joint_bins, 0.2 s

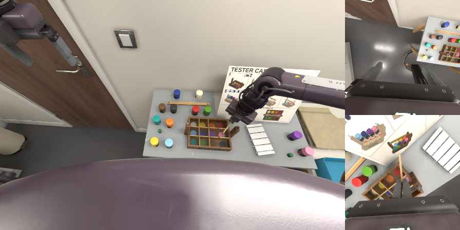R joints 89 64 -115 112 -64 -13 -5, 407 -294 125, 6 -2 -100, -64 -77 -2, 3. L joints -10 139 22 109 -77 47 129, 421 332 473, 0 0 -100, 0 -100 0, 110. Torso joints 886. Base. Head 0 62. Camera 119 0 728, 47 0 -88, 0 -100 0

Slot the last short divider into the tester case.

135 126 120 138 130 124 109 1 128 128 128 128 128 128 128 255 127 128 128 128 128 128
